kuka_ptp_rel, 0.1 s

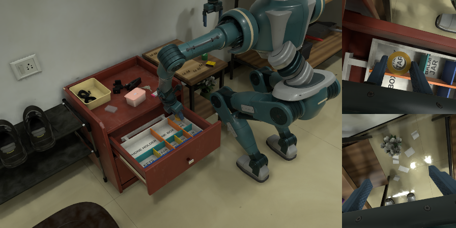R joints 91 16 -98 53 -84 85 -143, 604 -130 598, -1 0 -100, -1 -100 0, 110. L joints 40 94 -98 107 107 -29 -92, 214 419 379, 4 -34 -94, -99 -10 -1, 43. Torso joints 53. Base. Camera -805 1071 1386, 66 -40 -64, -56 -83 -7

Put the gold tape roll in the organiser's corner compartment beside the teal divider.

R: PTP_REL {A1 0.00, A2 -0.05, A3 -0.01, A4 -0.07, A5 0.00, A6 0.02, A7 -0.02}
L: PTP_REL {A1 -0.60, A2 -1.48, A3 -0.52, A4 -1.53, A5 0.71, A6 1.05, A7 -0.89}
L: GRIP(32.9)
